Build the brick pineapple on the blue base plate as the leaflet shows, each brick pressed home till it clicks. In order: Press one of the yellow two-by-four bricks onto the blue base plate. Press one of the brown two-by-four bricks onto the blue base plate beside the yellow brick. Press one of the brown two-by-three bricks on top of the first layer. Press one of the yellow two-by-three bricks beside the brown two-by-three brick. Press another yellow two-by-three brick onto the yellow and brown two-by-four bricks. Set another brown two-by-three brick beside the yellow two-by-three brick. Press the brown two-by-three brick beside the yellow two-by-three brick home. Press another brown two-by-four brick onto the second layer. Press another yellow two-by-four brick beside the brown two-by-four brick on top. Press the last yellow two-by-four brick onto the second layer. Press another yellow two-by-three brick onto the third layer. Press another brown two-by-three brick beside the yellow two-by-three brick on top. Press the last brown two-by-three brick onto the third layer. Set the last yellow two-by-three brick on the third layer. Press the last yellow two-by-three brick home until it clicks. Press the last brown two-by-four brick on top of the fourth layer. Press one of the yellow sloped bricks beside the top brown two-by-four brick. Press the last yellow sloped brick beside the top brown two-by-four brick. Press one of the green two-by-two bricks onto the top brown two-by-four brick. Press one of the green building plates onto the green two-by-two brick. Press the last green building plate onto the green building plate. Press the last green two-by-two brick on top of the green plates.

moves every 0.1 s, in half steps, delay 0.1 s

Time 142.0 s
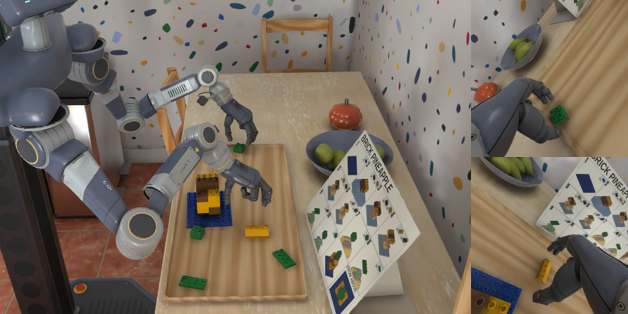C532 R506725546499600500600501500084t515497624i524596625m506596625r490541564l478539559e445692478 L500735648500600500409500542051t515486624i524421625m506421625r490460566l479461560e408716658

R529550469r500499501
R515534482r500499501
R507518490500502497500r500499501
hold
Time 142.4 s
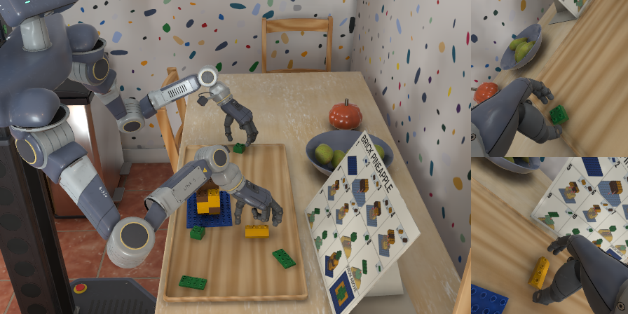C532 R512735540500600500600500500084t515497624i524596625m506596625r490540566l478539559e440696476 L500735648500600500409500542051t515486624i524421625m506421625r490460566l479461560e408716658

hold
R497498500
hold
hold
R497498500
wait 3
R497526500t500506500i500495500m500495500
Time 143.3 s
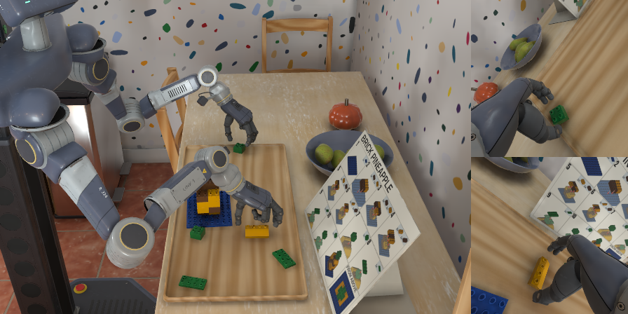C532 R512735540500600500600500499084t515497624i524596625m506596625r490540566l478539559e440696476 L500735648500600500409500542051t515486624i524421625m506421625r490460566l479461560e408716658

R497550500
R498538499t499506500i500495500m500495500
R498512499500500500500t499506500i500495500m500495500
Rt500506500i500495500m500495500e504494498
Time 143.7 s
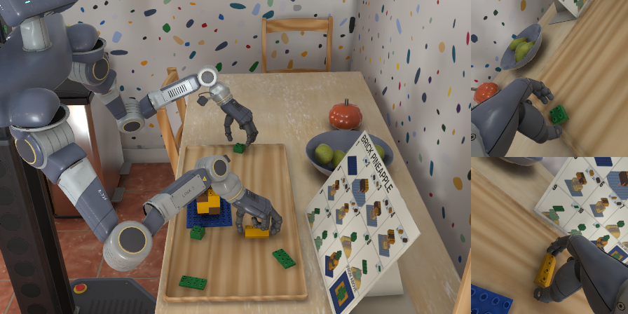C532 R512742540500600500600500499073t515503624i524591625m506591625r490540566l478539559e438699477 L501735648500600500409500542051t515486624i524421625m506421625r490460566l479461560e408716658

Rt500505500i500495500m500495500
Rt500505500i500495500m500495500
Rt500505500i500495500m500495500
Rt500500501i501500500m500499500
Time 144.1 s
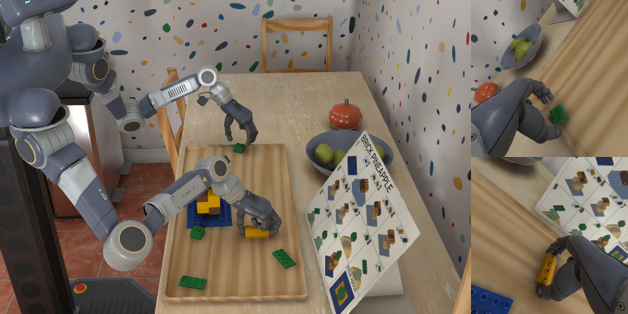C532 R511742540500600500600500500062t515508624i524585625m506585625r490540566l478539559e438699477 L500735648500600500409500542051t515486624i524421625m506421625r490460566l479461560e408716658

Rt501516499i499493500m500494499r500500499l501500499
Rt502532495i499486499m500487498r500500497l501500497
Rt504543488i498479497m499480495
Rt503541489i498478497r500500497l501500497
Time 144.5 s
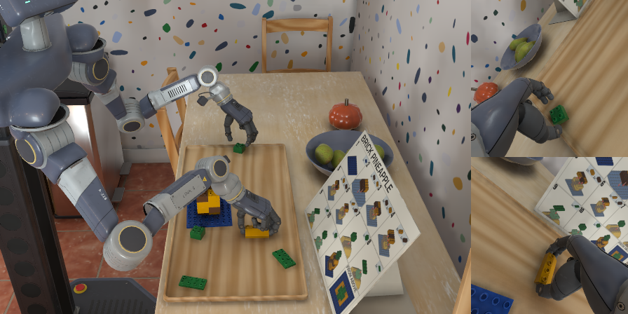C532 R511742540500600500600500500058t515511625i524584625m507584625r490540564l479539557e438699477 L500735648500600500409500542051t515486624i524421625m506421625r490460566l479461560e408716658

R498494499t503542488i498476496m499478494r500500497
R498476499l500500498
R497454500r500500497l500500498
R485438507500498500500
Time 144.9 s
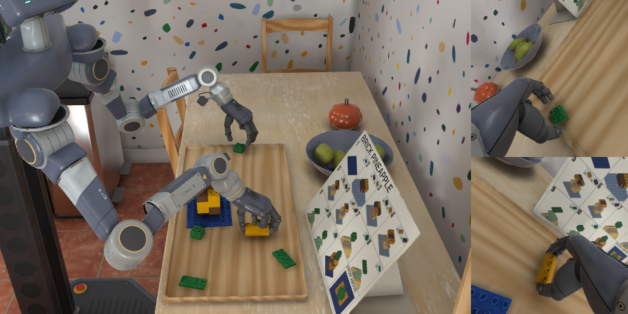C532 R511737540500600500600500499057t515512625i523584625m506584625r490540560l479540554e440697476 L500735648500600500409500542051t515486624i524421625m506421625r490460566l479461560e408716658

R471432516500496500500m500478495r500501497l500501498e518476495
R449430530500496500500e522474501
R431430539500496500500
R418438547500496500500r499501499l500501499
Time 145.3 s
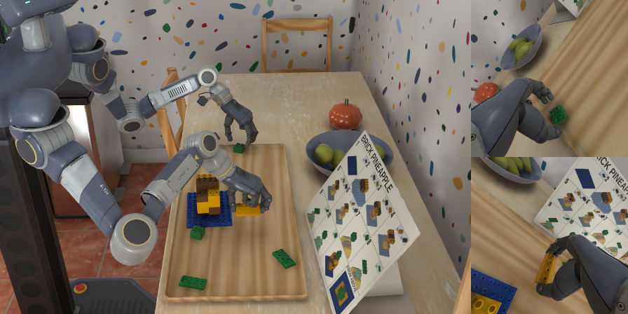C532 R503724545500600500600500502057t515512625i524584625m507584625r490541558l479541552e442693476 L500735648500600500409500542051t515486624i524421625m506421625r490460566l479461560e408716658

R413450551499496502500
R414466549499496502500e526492533
R422482545t504542488r500501499l500501499e523496533
R440494533499498502500
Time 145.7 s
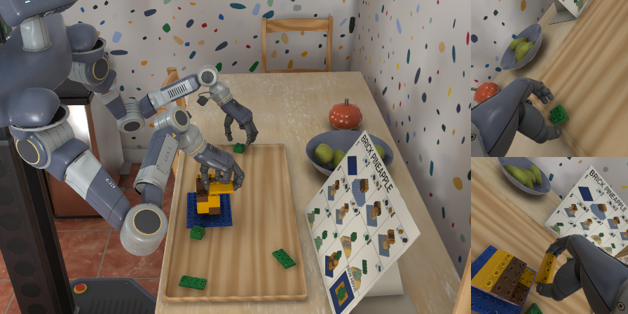C532 R484714557501600500600499505057t515512625i524584625m507584625r490541557l478542552e448691483 L500735648500600500409500542051t515486624i524421625m506421625r490460566l479461560e408716658

R459500523
R479502512502498501500
hold
hold
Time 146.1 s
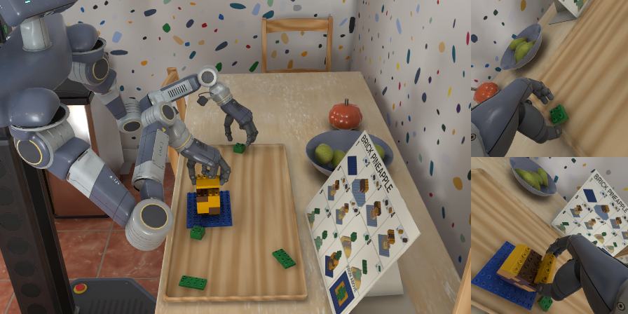C532 R478714561500600500600500506057t515512625i524584625m507584625r490542556l478542551e450692486 L500735648500600500409500542051t515486624i524421625m506421625r490460566l479461560e408716658

hold
hold
R496504499490502500500
R494512498481502499500
R497518500486500500500
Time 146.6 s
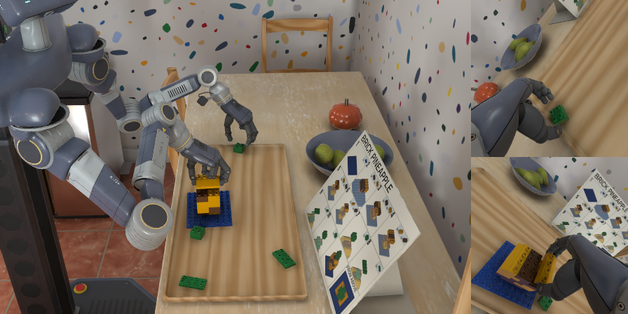C532 R478715560500600497600501506057t515512625i524584625m507584625r490542556l478542551e450692487 L500735648500600500409500542051t515486624i524421625m506421625r490460566l479461560e408716658

R499524502
R497522500
R497514498
R496506499
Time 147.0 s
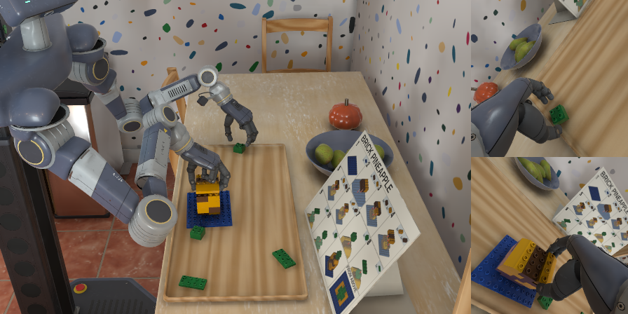C532 R478720561500600491600501506057t515512625i524584625m507584625r490542556l478542551e451693489 L500735648500600500409500542051t515486624i524421625m506421625r490460566l479461560e408716658

R493504500
R496508499
R500512497
hold
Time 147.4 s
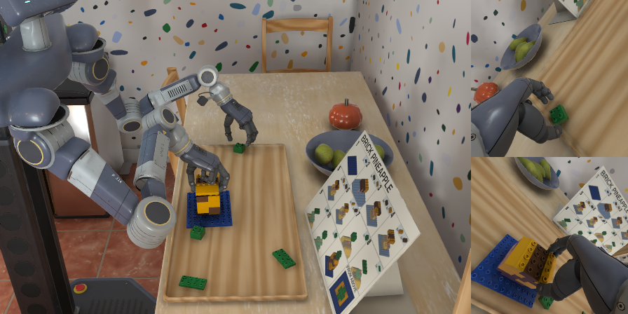C532 R478720561500600491600500505057t515511625i524583625m507584625r490542556l478542551e450693489 L500735648500600500409500542051t515486624i524421625m506421625r490460566l479461560e408716658

hold
hold
R498502499e504492501
R498494499
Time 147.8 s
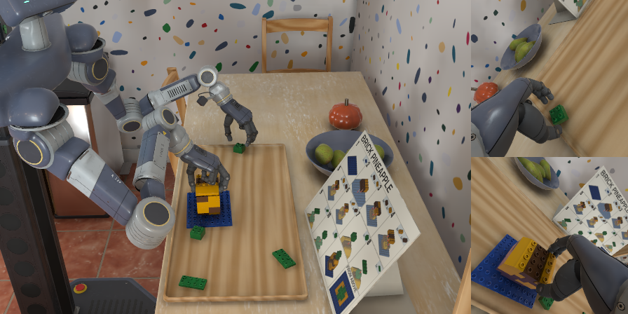C532 R478720561500600491600501505057t515511624i524583625m507583625r490542556l478542551e451693489 L500735648500600500409500542051t515486624i524421625m506421625r490460566l479461560e408716658

R500498500
R499504502
R494504501
R492506501
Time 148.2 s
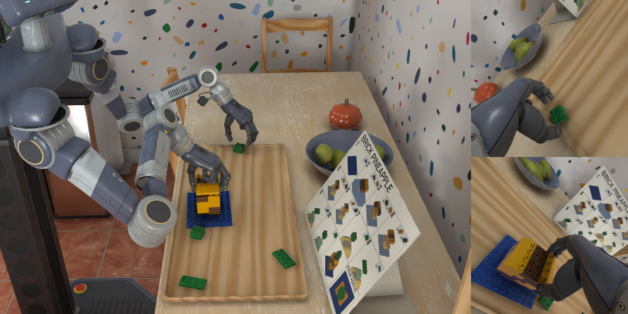C532 R478720561500600491600501505057t515511625i524583625m507583625r490542556l478542551e451692489 L501735648500600500409500542051t515486624i524421625m506421625r490460566l479461560e408716658

R496508499
R498510499500498500500
R498510499
R498510499
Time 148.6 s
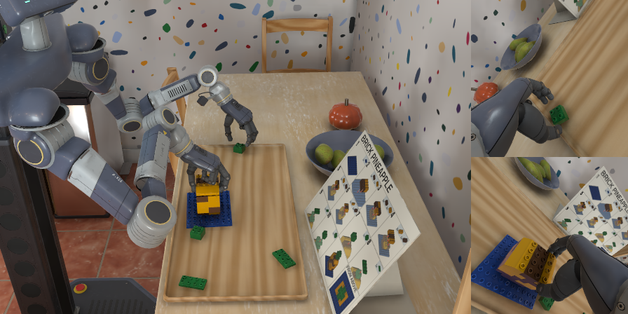C532 R478721561500600491600500506057t515511624i523583625m506583625r490542556l478542551e450693489 L500735648500600500409500542051t515486624i524421625m506421625r490460566l479461560e408716658

hold
hold
R498502499
R498494499497500500500
R497496498490500500500
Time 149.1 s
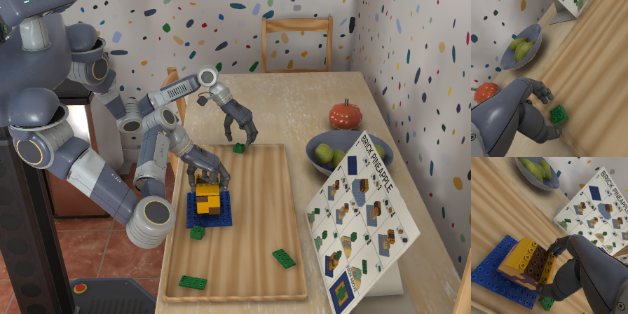C532 R478721561500600491600500506057t515511624i523583625m506583625r490542556l478542551e451692489 L500735648500600500409500542051t515486624i524421625m506421625r490460566l479461560e408716658

R498500496484500498500
R496500499487500498500
R496500502493500500500
R501502498
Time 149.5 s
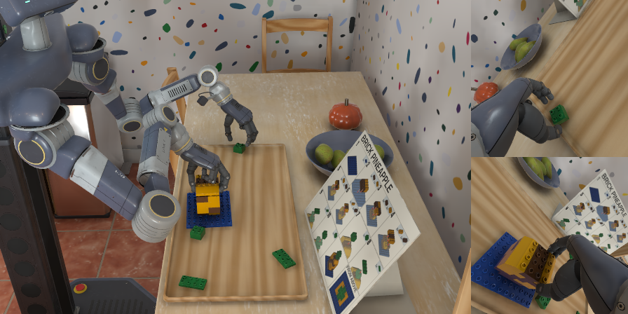C532 R478721561501599483600500506057t515511625i524583625m507583625r490542556l478542551e453691492 L500735648500600500409500542051t515486624i524421625m506421625r490460566l479461560e408716658

R502502494
R497502493
R493502495
R496502499
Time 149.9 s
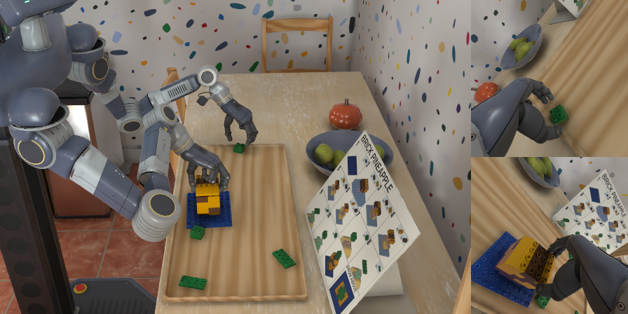C532 R478721560501598483600500506057t516511625i524583625m507583625r490542556l478542551e453691492 L500735648500600500409500542051t515486624i524421625m506421625r490460566l479461560e408716658

R499504504
R500506503
R498510499
hold
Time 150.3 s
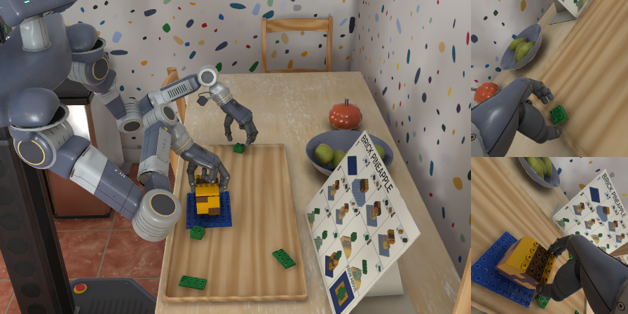C532 R478721560501598482600500506057t515511624i523583625m506583625r490542556l478542551e453691492 L500735648500600500409500542051t515486624i524421625m506421625r490460566l479461560e408716658

hold
hold
hold
R498500499
R498494499
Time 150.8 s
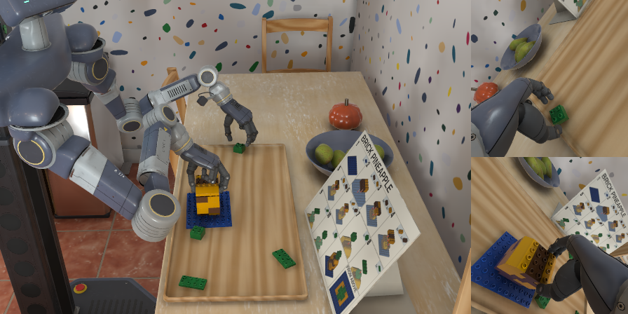C532 R478721560501598482600500506057t515511624i523583625m506583625r490542556l478542551e453691492 L500735648500600500409500542051t515486624i524421625m506421625r490460566l479461560e408716658

R498496496490500500500e513484509
R496500495481500499500
R496502499484500498500
R497502505
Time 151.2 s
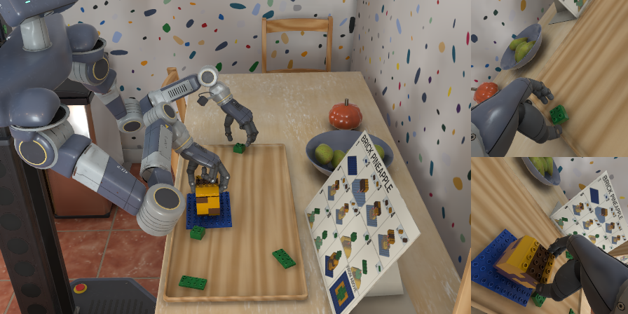C532 R478721560501597475600500506057t515511625i524583625m507583626r490542556l478542551e455689495 L501735648500600500409500542051t515486624i524421625m506421625r490460566l479461560e408716658

R500502500
R502502494499500502500
R499502494
R493502495
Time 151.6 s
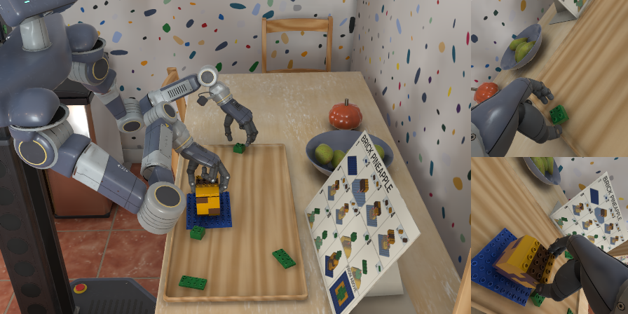C532 R478721560501596473600501506057t515511625i524583625m507583626r490542556l478542551e456688496 L500735648500600500409500542051t515486624i524421625m506421625r490460566l479461560e408716658

R496502499
R499502504
R503502502
R504504498
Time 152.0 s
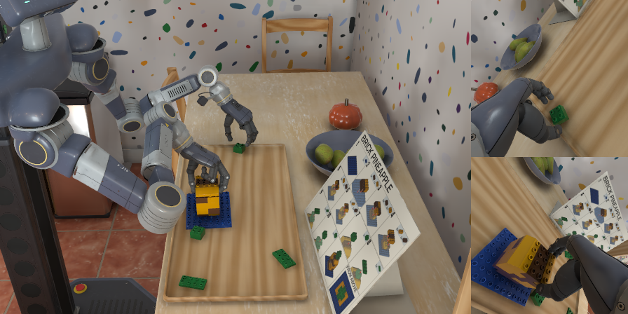C532 R478721560501596473600501505057t515511624i523583625m506583626r490542556l478542551e456688496 L500735648500600500409500542051t515486624i524421625m506421625r490460566l479461560e408716658

R498504496i499478497r500501500
R492504497
R494506498
R497508500
